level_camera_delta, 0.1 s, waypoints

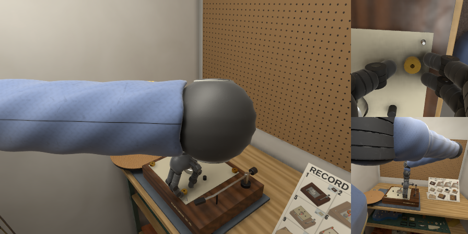R 4 675 691, 0 100 0, -83 0 -56, 35, tips 0 -29 176, 15 28 178, -15 28 178. Base. Camera 796, -2 47 88, 100 5 0

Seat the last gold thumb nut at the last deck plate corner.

R500508498500501499493t500503500i500495500m500495500 B500500500
